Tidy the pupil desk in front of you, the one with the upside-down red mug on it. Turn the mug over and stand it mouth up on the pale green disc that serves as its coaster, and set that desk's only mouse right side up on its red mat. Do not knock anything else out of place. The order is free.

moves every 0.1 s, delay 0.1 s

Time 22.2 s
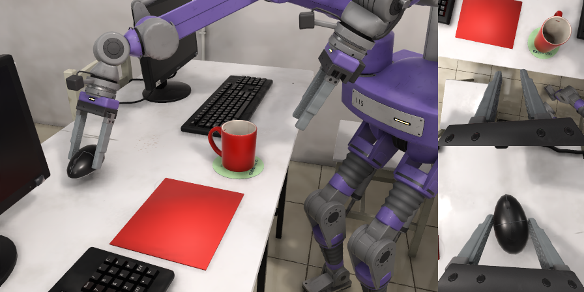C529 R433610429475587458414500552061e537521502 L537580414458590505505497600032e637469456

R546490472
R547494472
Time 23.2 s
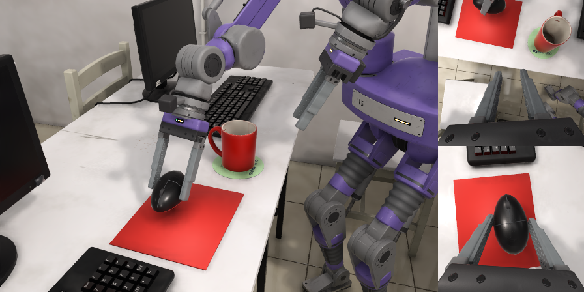C529 R480613401475587458414500552061e555507490 L537580414458590504505497600032e637469456

R508517495
R503511498
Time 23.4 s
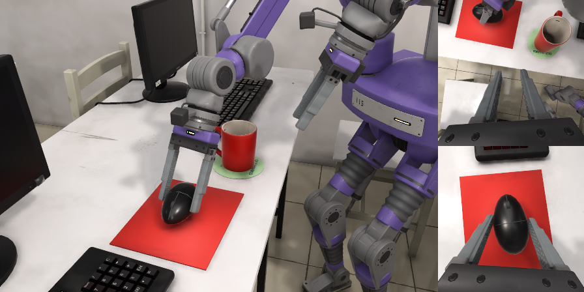C529 R483618399475587458414500551061e555509488 L537580414458590504505497600032e637469456

R501505500
hold
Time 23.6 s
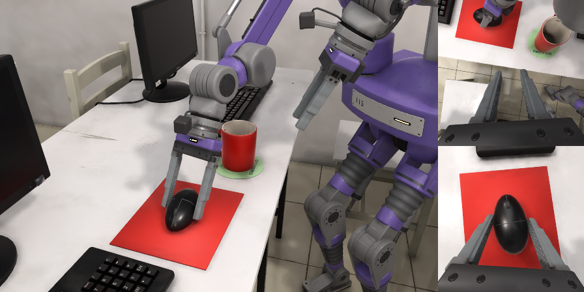C529 R484620399475587458414500551061e555510488 L537580414458590504505497600032e637469456

hold
R499500500500500500519
hold
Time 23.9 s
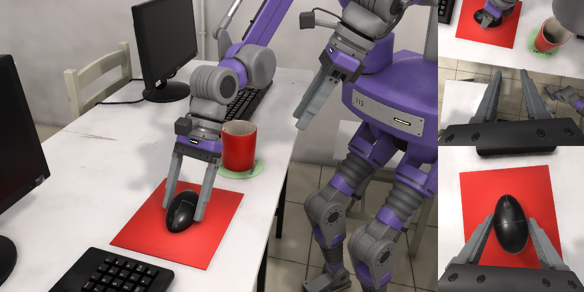C529 R484620399475587458414500551061e555510488 L537580414458590504505497600032e637469456

hold
hold
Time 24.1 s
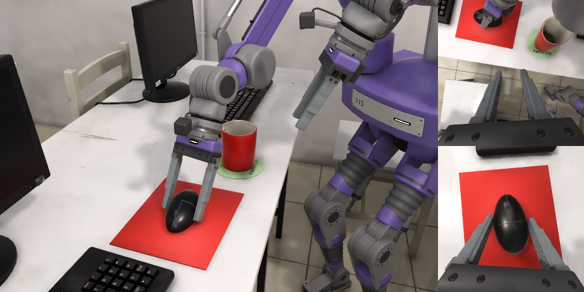C529 R483620399475587458414500551075e555510488 L537580414458590505505497600032e637469456

hold
hold
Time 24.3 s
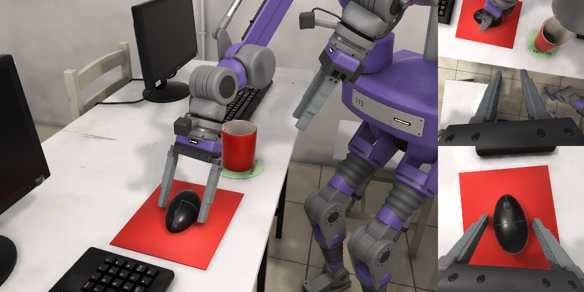C529 R483620399475587458414500551080e555510488 L537580414458590505505497600032e637469456

R502496502
R504488506
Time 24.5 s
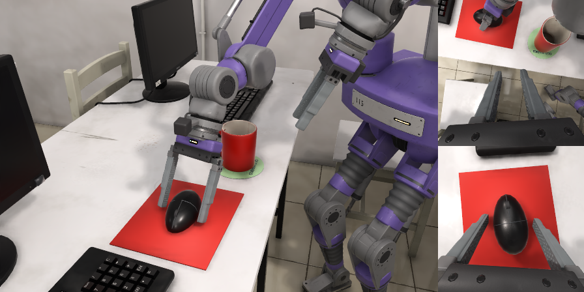C529 R484619399475587458414500551080e555509488 L537580414458590505505497600032e637469456

R507476511
R509463516
